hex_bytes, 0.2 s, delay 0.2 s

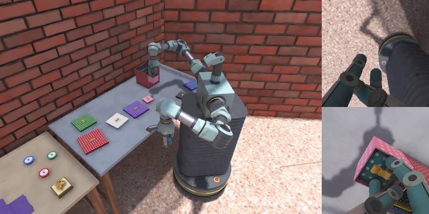R -66 938 1560, 0 100 0, -76 0 65, 40, tips 0 34 130, 24 12 156, -21 11 155. L 20 851 732, 0 100 0, -76 0 66, 32, tips 0 -34 130, 16 -14 157, -15 -7 155. Base. Camera 1936, 0 64 77, 100 1 0

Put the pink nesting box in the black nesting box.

7C88DA6D3801807A2D7F6800800800800800800800800800800800800800800800C5A800800800800800800800800800800800800
